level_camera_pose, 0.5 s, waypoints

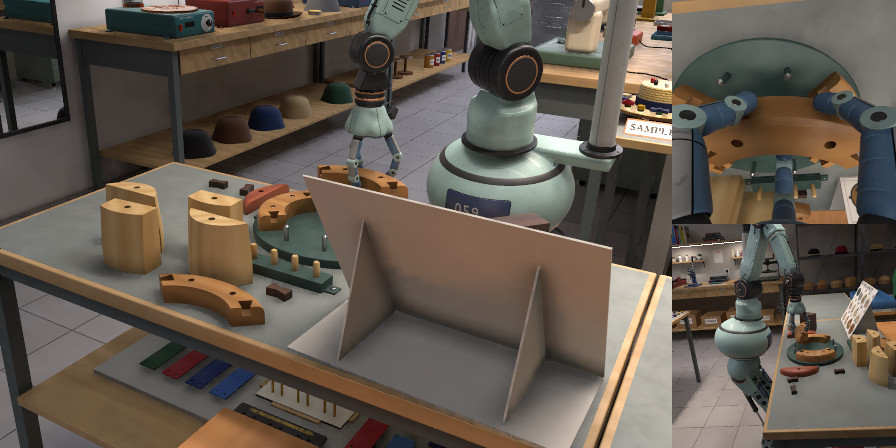R 75 476 1368, 1 100 0, 42 -1 -91, 59, tips 0 -36 146, 31 21 146, -33 19 149. Base. Camera 591, 1 39 92, 100 -2 0
R519619592501600500542499409059t500500500i500500500m500500500 B500500500

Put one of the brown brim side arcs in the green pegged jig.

R516627598500600500550500413045t500506499i490499498m516491496
